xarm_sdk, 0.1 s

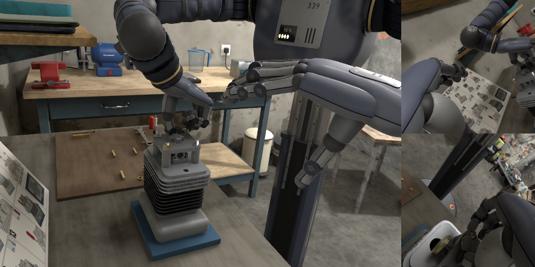R 469 -53 1052, 0 0 -100, -99 15 0, 1, tips 19 37 104, 18 61 106, 7 44 70, -10 41 63, -21 39 57. L 594 196 1165, 3 -65 -76, -4 76 -65, 96, tips 15 12 123, 21 -106 124, 4 -107 125, -13 -107 121, -28 -103 103. Base. Camera 895 335 1286, -72 -58 -36, -65 76 7
right.set_servo_cartesian([468.7, -53.0, 1052.2, 179.9, 0.1, -98.9])
right.set_gripper_position(5)
right.move_thumb(19.1, 36.7, 104.3)
right.move_index(18.2, 60.9, 106.3)
right.move_middle(6.7, 43.6, 70.2)
right.move_ring(-9.6, 40.5, 62.5)
right.move_little(-21.5, 39.3, 56.7)
left.set_servo_cartesian([593.8, 195.8, 1165.5, -139.8, 0.1, -177.3])
left.set_gripper_position(850)
left.move_thumb(15.3, 12.4, 122.9)
left.move_index(21.3, -105.8, 124.2)
left.move_middle(4.4, -106.6, 125.0)
left.move_ring(-12.6, -106.9, 121.5)
left.move_little(-27.9, -103.0, 103.0)
base.move(0.0, 0.0, 0.0)

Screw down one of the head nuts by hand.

right.set_servo_cartesian([470.2, -52.6, 1052.1, 179.9, 0.1, -116.9])
right.set_gripper_position(0)
right.move_thumb(18.1, 41.2, 102.7)
right.move_index(18.9, 55.6, 104.1)
right.move_middle(6.7, 43.1, 68.1)
right.move_ring(-9.6, 40.5, 59.5)
right.move_little(-20.5, 40.3, 54.7)
left.set_servo_cartesian([593.9, 196.2, 1165.8, -139.8, 0.1, -177.3])
left.move_thumb(15.8, 11.6, 123.5)
left.move_index(21.3, -106.0, 124.3)
left.move_middle(3.9, -106.0, 125.4)
left.move_little(-28.1, -104.7, 102.5)
base.move(0.2, 0.0, 0.0)
